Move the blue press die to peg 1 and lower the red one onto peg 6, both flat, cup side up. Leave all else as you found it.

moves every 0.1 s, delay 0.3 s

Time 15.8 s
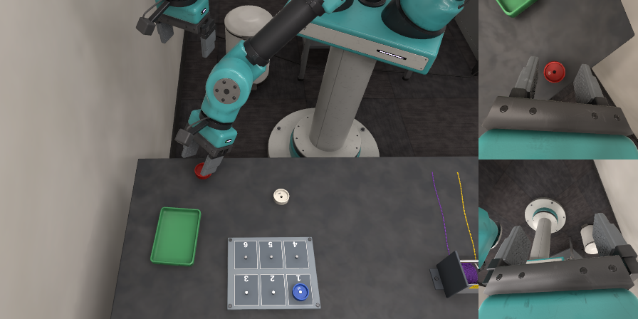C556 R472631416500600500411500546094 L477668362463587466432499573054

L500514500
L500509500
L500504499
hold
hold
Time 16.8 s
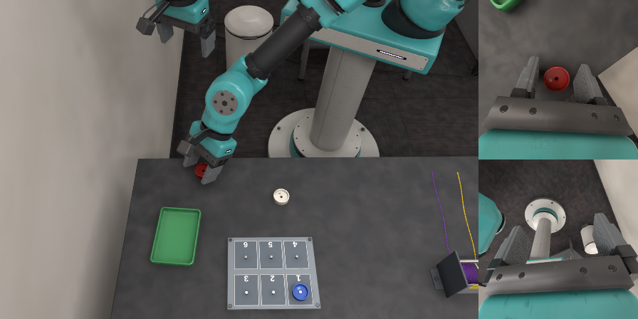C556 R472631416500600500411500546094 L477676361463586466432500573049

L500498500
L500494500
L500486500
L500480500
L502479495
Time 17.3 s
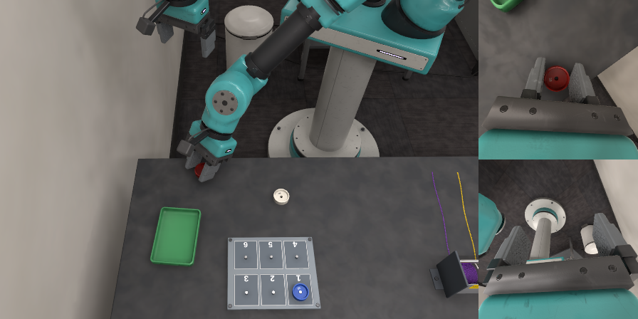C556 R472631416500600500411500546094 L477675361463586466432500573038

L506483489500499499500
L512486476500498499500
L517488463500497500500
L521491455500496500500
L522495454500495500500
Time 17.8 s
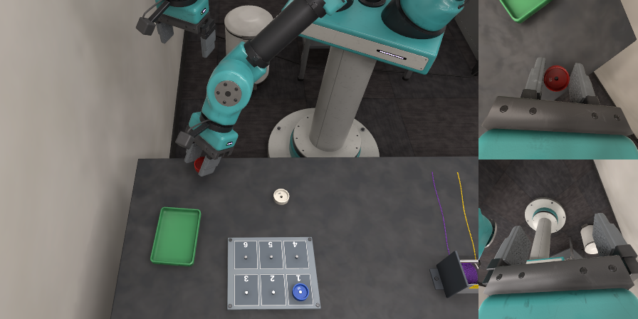C556 R472631416500600500411500546094 L478666359464586466432500573038

L522499454500495500500
L522500454500495500500
L522503453500495500500
L521506455500496500500
L519509458499496500500
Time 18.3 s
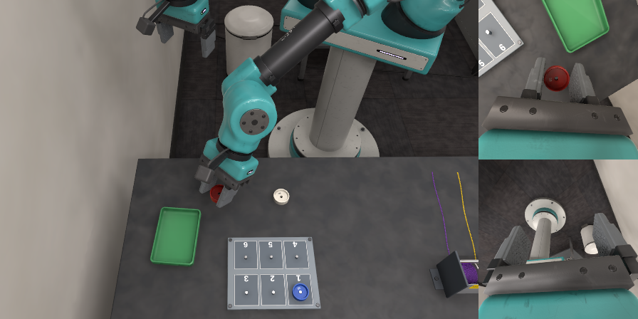C556 R472631416500600500411500546094 L489662336466587463426500568038

L517511463499496500500
L512513476
L506511488500499500500
L502508495500499500500
hold
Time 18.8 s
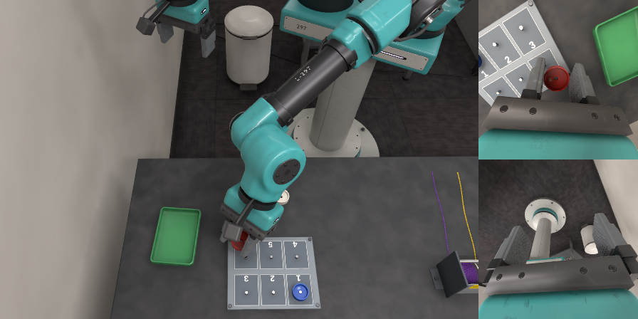C556 R472631416500600500411500546094 L499666313469587461421500562038

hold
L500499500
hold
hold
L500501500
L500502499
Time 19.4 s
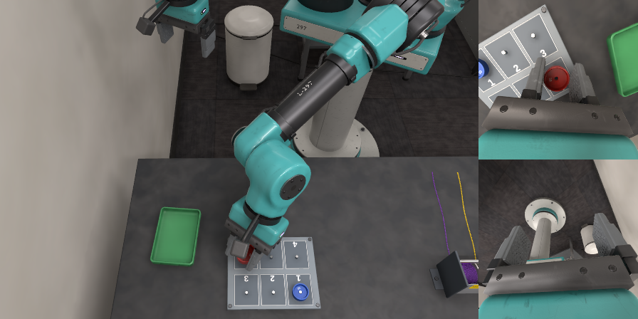C556 R472631416500600500411500546094 L501669309470587460420500561038

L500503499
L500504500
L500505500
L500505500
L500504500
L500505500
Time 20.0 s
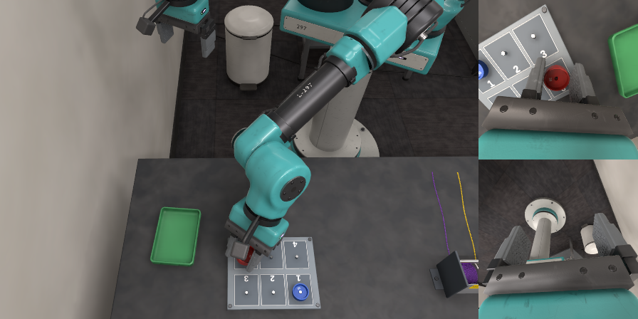C556 R472631416500600500411500546094 L501670309470587460420500561038

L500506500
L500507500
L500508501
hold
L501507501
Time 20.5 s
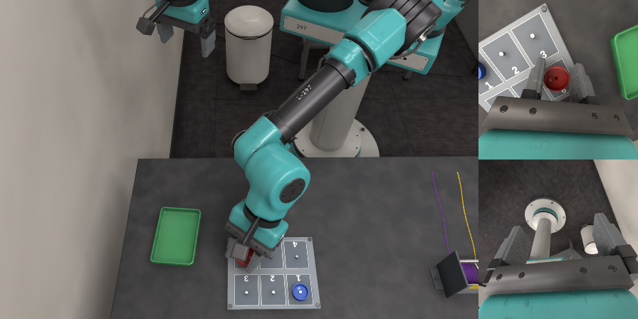C556 R472631416500600500411500546094 L501672309469586460420500560038

hold
hold
L501505501499500500500
L501503501498500501500
L502501501497500503500
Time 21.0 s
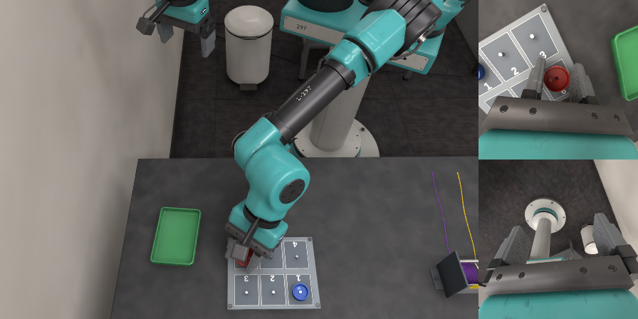C556 R472631416500600500411500546094 L501672309469586460420500561037

L502498501497500504500
L501497501497500504500
L501498501
L501500501499500501500
hold
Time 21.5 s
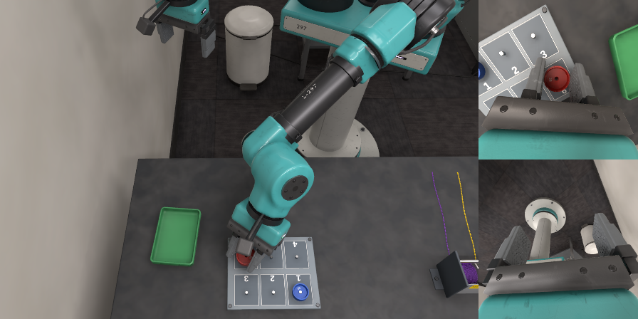C556 R472631416500600500411500546094 L501671309465583456420499561037

hold
hold
L499496500
L499494499
L499495499
hold
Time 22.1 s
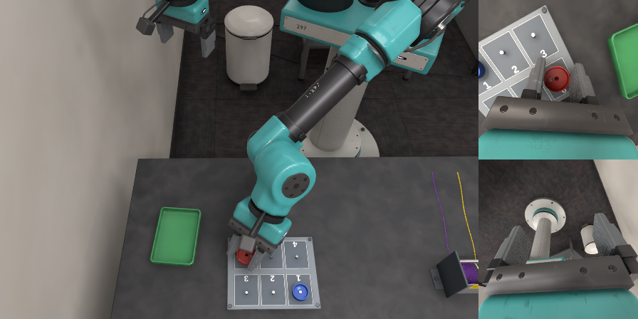C556 R472631416500600500411500546094 L501671309464581455420498561037

hold
hold
L500501500
L500502500
L500503500
L500504500
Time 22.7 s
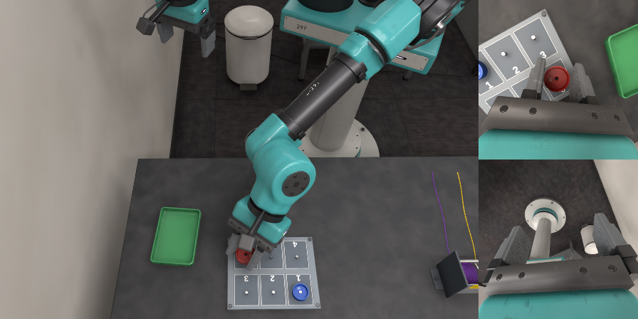C556 R472631416500600500411500546094 L501670309464581455420498561037

L501505500
L501505500
L500504500
L500504500
L500505500
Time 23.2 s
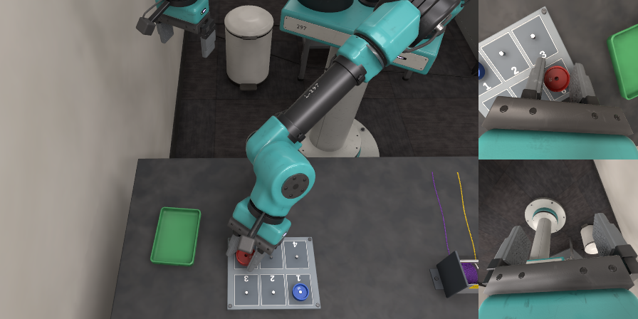C556 R472631416500600500411500546094 L501672309464581455420499561037

L500503500
L500502500
hold
hold
L500500500500500500525
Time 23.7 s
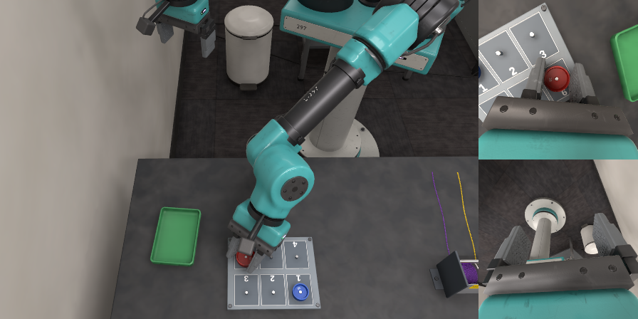C556 R472631416500600500411500546094 L501673309464581455420498560037

hold
hold
hold
hold
hold
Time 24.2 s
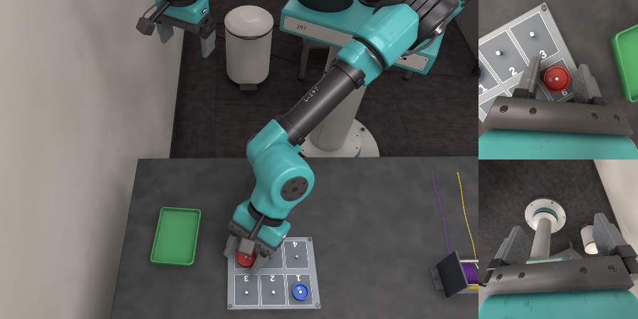C556 R472631416500600500411500546094 L501674309464581454420498560055

hold
L500497500
L500494500
L500489500
L500486500
L501482500
L502479501
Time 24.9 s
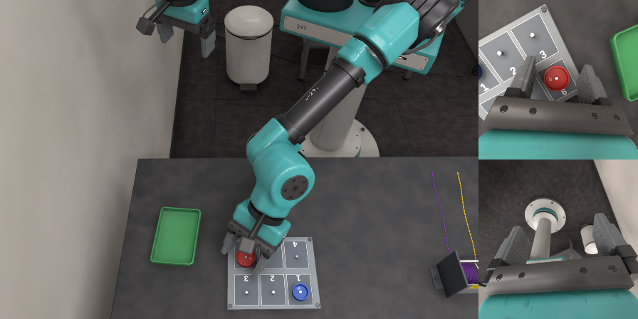C556 R472631416500600500411500546094 L501672309464581454420498560062

L505471502
L510465503
L517462504
L521467506
L523474507
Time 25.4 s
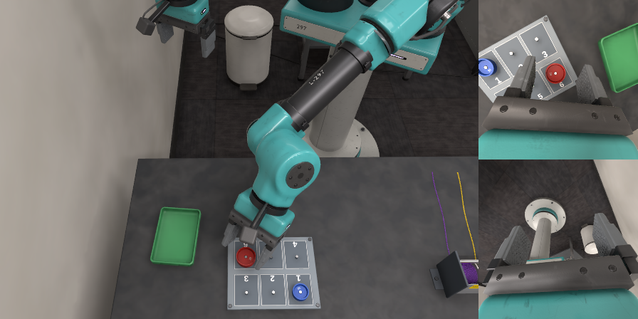C556 R472631416500600500411500546094 L502662310464581454420499561062

L522481506
L516488504
L510494503
L505498502
L502499500
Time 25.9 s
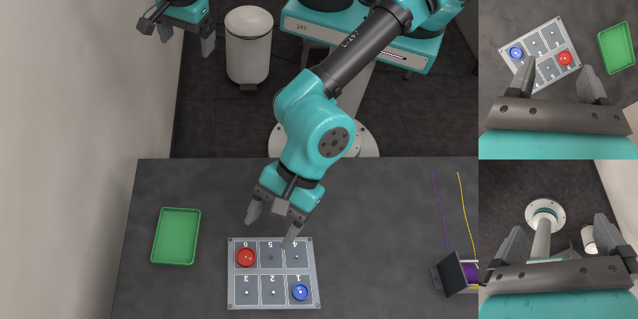C556 R472631416500600500411500546094 L513645312464581454420498560062

hold
hold
hold
hold
hold
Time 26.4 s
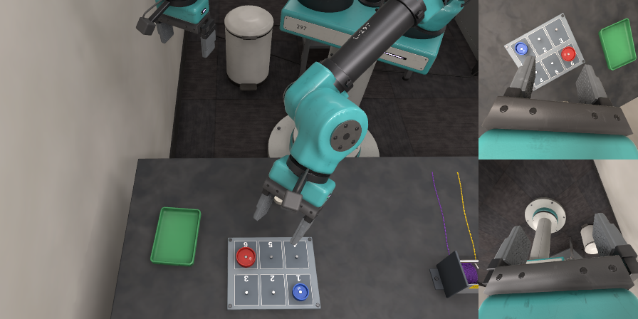C556 R472631416500600500411500546094 L516644313464581454420498560062

hold
hold
hold
hold
hold
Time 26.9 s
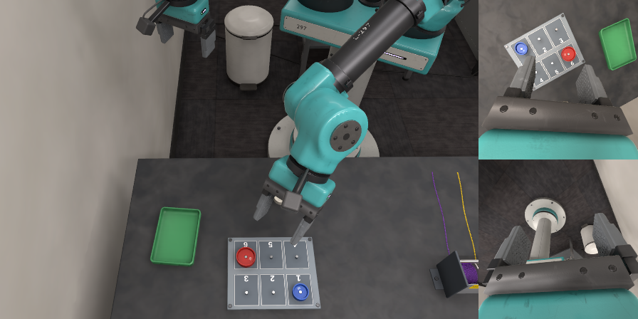C556 R472631416500600500411500546094 L516644313464581454420498560062

done
